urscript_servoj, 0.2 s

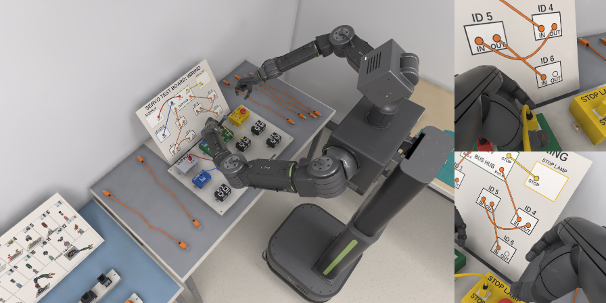R joints 90 33 -119 81 64 -19 69, 635 -95 944, 0 36 -93, 98 17 7, 18, tips 13 18 105, 13 61 105, 5 36 63, -8 34 56, -18 33 50. L joints 60 22 -85 52 101 -25 21, 644 45 852, -13 -64 -75, -99 8 11, 18, tips 12 -18 104, 13 -60 105, 6 -37 62, -8 -34 55, -19 -33 53. Torso joints 789. Base. Camera -21 725 2067, 37 -40 -84, -75 -66 -2
servoj([1.5728, 0.5735, -2.0767, 1.4179, 1.1204, -0.3362, 1.2006]) # right
rq_move(198) # right
set_thumb([0.013, 0.018, 0.105]) # right
set_index([0.013, 0.061, 0.105]) # right
set_middle([0.005, 0.036, 0.063]) # right
set_ring([-0.008, 0.034, 0.056]) # right
set_little([-0.018, 0.033, 0.050]) # right
servoj([1.0497, 0.3768, -1.4748, 0.9061, 1.7655, -0.4292, 0.3741]) # left
rq_move(199) # left
set_thumb([0.012, -0.018, 0.104]) # left
set_index([0.013, -0.060, 0.105]) # left
set_middle([0.006, -0.037, 0.062]) # left
set_ring([-0.008, -0.034, 0.055]) # left
set_little([-0.019, -0.033, 0.053]) # left
set_torso([0.789])
set_base([0.000, 0.000, 0.0000])

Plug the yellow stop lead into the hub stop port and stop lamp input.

servoj([1.5740, 0.5754, -2.0758, 1.4212, 1.1179, -0.3379, 1.2025]) # right
rq_move(200) # right
set_thumb([0.012, 0.018, 0.105]) # right
set_index([0.012, 0.060, 0.105]) # right
set_middle([0.006, 0.036, 0.062]) # right
set_ring([-0.008, 0.033, 0.055]) # right
servoj([1.1393, 0.3674, -1.6144, 0.9470, 1.6158, -0.4326, 0.4809]) # left
set_thumb([0.013, -0.018, 0.104]) # left
set_index([0.012, -0.060, 0.105]) # left
set_middle([0.006, -0.037, 0.063]) # left
set_ring([-0.008, -0.033, 0.056]) # left
set_little([-0.019, -0.033, 0.054]) # left
set_base([0.000, 0.000, -0.0001])
